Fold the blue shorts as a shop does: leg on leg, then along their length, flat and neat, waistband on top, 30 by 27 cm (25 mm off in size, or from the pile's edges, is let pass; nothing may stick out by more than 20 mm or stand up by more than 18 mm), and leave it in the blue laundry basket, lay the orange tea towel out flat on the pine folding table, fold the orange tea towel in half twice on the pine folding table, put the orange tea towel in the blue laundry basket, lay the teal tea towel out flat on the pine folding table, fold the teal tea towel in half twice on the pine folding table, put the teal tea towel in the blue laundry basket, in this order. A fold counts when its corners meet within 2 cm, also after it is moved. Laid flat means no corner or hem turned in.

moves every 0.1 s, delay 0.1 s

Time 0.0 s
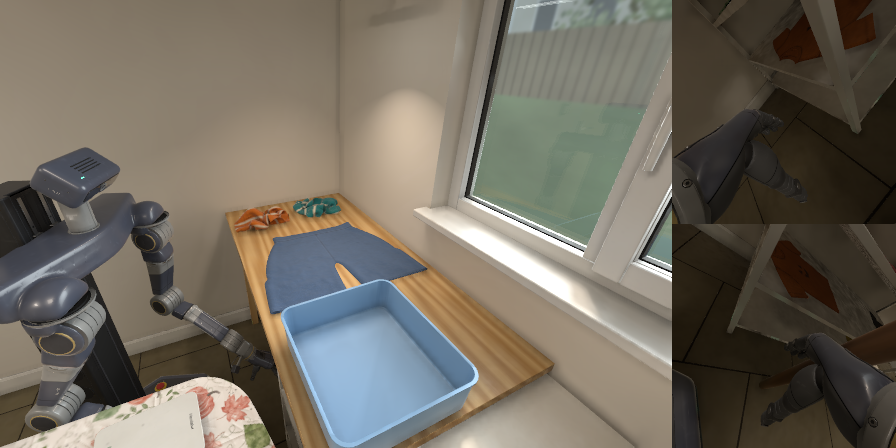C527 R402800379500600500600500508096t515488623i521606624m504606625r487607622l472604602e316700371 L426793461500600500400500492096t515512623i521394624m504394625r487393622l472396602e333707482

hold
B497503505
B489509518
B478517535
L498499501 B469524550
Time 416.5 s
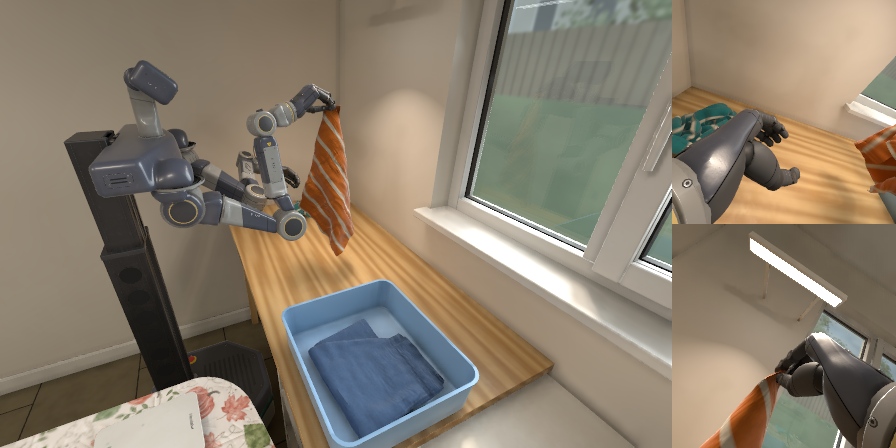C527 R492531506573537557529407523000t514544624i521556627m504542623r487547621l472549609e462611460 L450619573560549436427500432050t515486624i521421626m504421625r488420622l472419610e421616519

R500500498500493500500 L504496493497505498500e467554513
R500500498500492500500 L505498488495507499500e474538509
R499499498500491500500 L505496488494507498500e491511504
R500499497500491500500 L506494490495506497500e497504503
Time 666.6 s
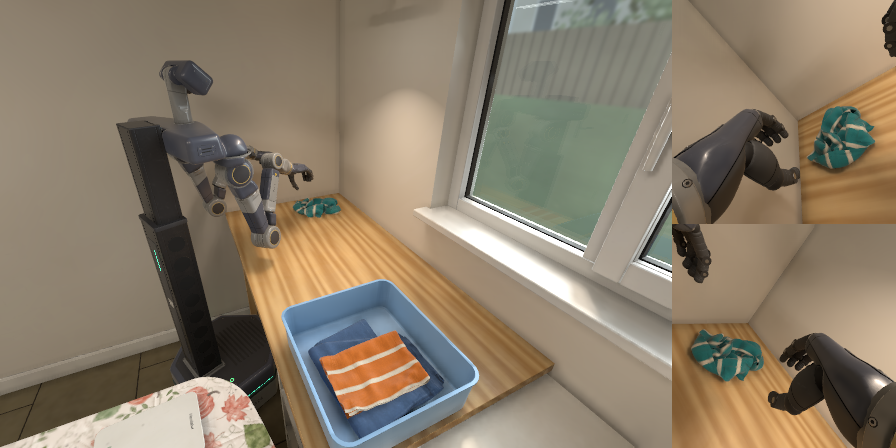C527 R458625590521593531553463576050t515514624i521579626m504579625r488580621l472582610e429654515 L420625636531593521424538447050t515486624i521421625m504421625r488420621l473418609e352654590

hold
R500500500t500502500i500499500r500499500l500501500 L500500500t500499500i500501500m500501500r500501500l500501500
R500505503501500499500t500510500i500491500m500491500r500491500l500493500 L502505504501501500500t500491500i500509500m500509500r500509500l500510500
R501510505502500498500t500512500i500488500m500488500r500488500l500490500 L505510508503501499500t500497500i500502500m500501500r500506500l500506500
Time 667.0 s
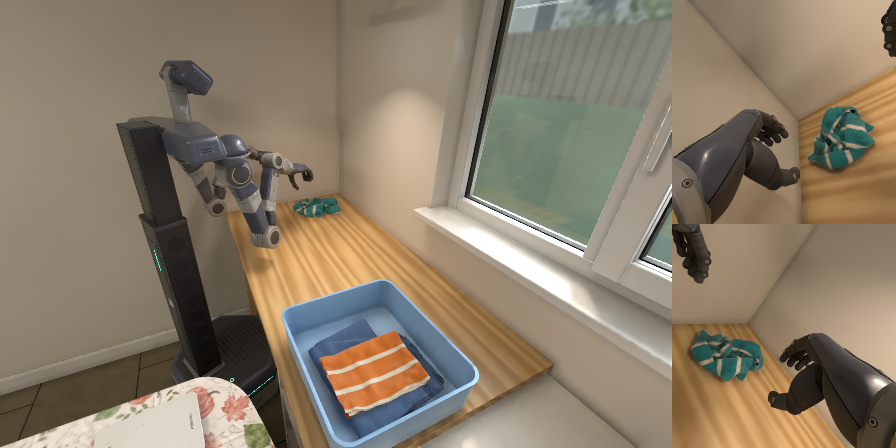C527 R459626590522592531553462576046t515517624i521577626m504578625r488578621l472581610e428655514 L421626636531592522424538448046t515484625i521423625m504423625r488422622l473421609e351654590

R501513506503500498500t500503500i500496500m500496500r500495500l500493499 L506513510503501499500t501487498i500506499m500503499r500506500l500506500
R501515508504500498500t500508499i500496499m500499500r500496500l500494499 L507515512504502499500t500496500i500505500m500505500r500505500l500504500
R503517509504500497500t500501500i500498500m500497500l500498500 L508518514505502499500i500505500m500505500r500505500l500505500
R504519510504500497500t500505499i500495499m500497500r500497500l500497500 L509520514505502499500t499499500i500504500m500504500r500504500
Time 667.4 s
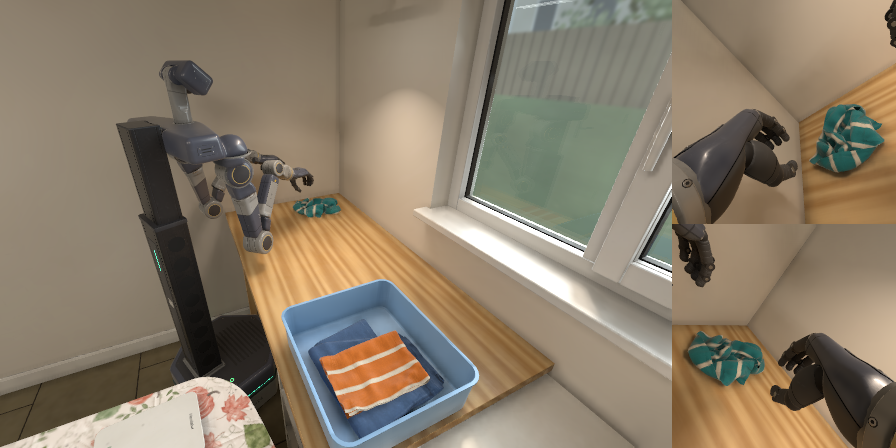C527 R460632594525590536552456574029t515526624i521569625m504571625r488569621l472571609e420657507 L424633642533591527423542452032t516476624i521430625m504429625r488430622l472428609e347655586

R503521511505501497500t501513497i500491498m500495499 L509521515505502499500t500497500
R503523512505501497500t500501500i500499500m500499500 L509522515505502498500t501486497i500507499m500504499
R503524512505500496500t500507499i500497500m500498500 L509524515506503498500t500498500i500501500m500501500
R504525512506500496500t499493502i500504502m500500501 L510525516506503498500t500491498i500505499m500503499
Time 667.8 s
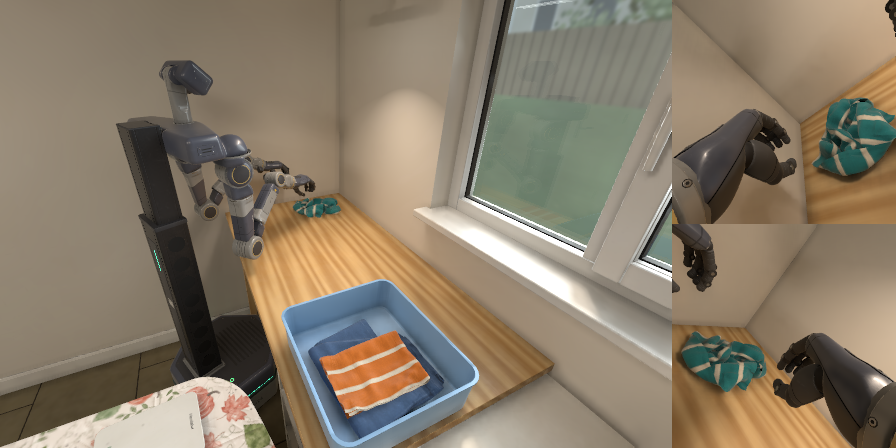C527 R462642600530586542550449570020t516532623i521564625m504567625r488568621l472570609e412657500 L429643649536588532422547459019t516468623i521435625m504432625r488432622l472430609e343656583

R505526512506500496500 L509526516506502498500t499506502i500498501m500501501
R506527512505500496500i500503500 L508527515507502497500
R506528512505500497500 L507528514507502495500
R506528512506500497500 L506528514507502494500t500503500
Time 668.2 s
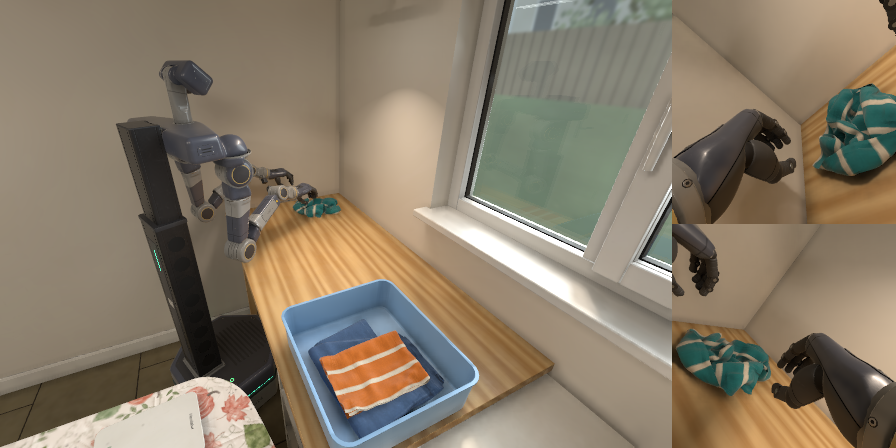C527 R465655606534581548547441566025t515527624i521567625m504567626r488568621l472570609e407657496 L434655656541582539423554466025t515473625i521433626m504433626r488432621l472430609e340657580

R507528511506500496500 L506527514507502494500
R507527511505500496500 L507527512506502495500
R506525511505500497500 L507525509506502495500
R506523510504500497500 L507523508505502496500
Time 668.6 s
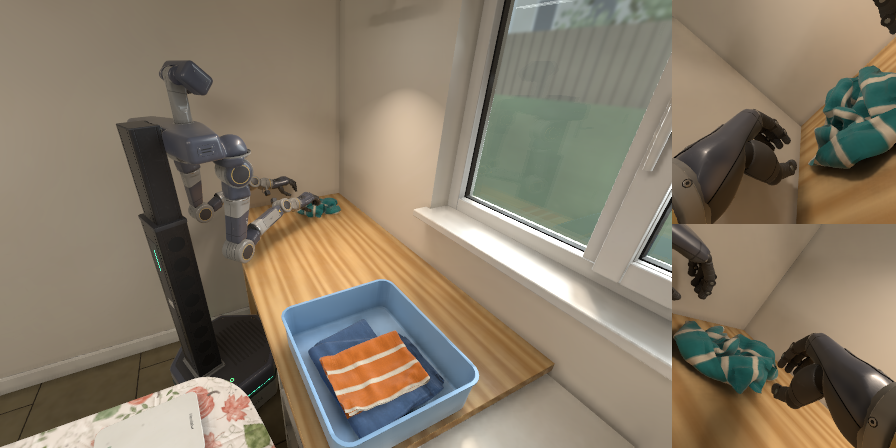C527 R468665610538576553544434562026t515527624i521567625m504567626r488568621l472570609e407657496 L437666662548576544427562473026t515474624i521433626m504433626r488432621l472430609e339657580

R506521509 L508521506503501498500
R505519509501500500500 L510519504
R506516508 L510516503
R505513507 L508513502
